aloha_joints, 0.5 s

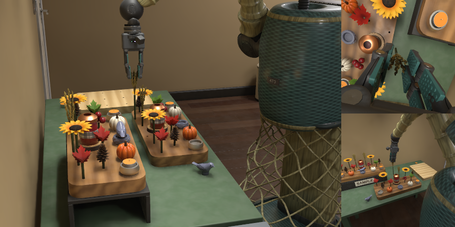R joints 155 -13 -16 107 34 -53 -92, 714 -234 278, 8 14 -99, 88 -48 1, 27. Torso joints 555. Camera 1636 1154 746, -58 -73 -35, -79 62 0
[2.698, -0.226, -0.282, 1.869, 0.602, -0.921, -1.613, 0.24, 0.555]

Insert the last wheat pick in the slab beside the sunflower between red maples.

[2.716, -0.217, -0.138, 1.909, 0.564, -0.842, -1.545, 0.00, 0.555]
